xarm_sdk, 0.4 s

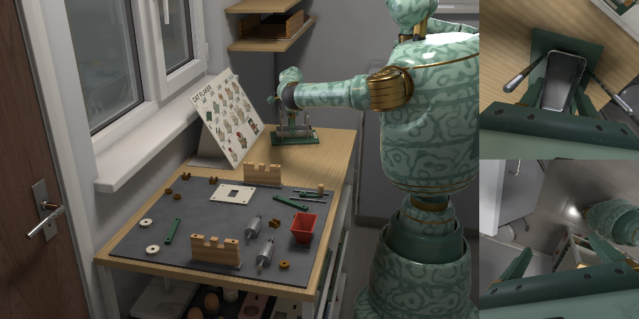R 323 -464 209, 1 0 -100, -86 50 0, 110. L 569 13 48, 0 -1 -100, 64 -76 0, 59. Base. Camera -472 1500 772, 60 -67 -43, -76 -65 -5
right.set_servo_cartesian([323.5, -463.8, 208.7, -179.8, 0.4, -120.3])
right.set_gripper_position(850)
left.set_servo_cartesian([568.8, 12.5, 47.9, 179.8, 0.5, 40.1])
left.set_gripper_position(458)
base.move(0.0, 0.0, 0.0)

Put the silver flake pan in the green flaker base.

right.set_servo_cartesian([323.5, -463.9, 208.6, -179.8, 0.4, -120.3])
left.set_servo_cartesian([569.3, 12.3, 42.4, 179.8, 0.5, 40.2])
left.set_gripper_position(589)
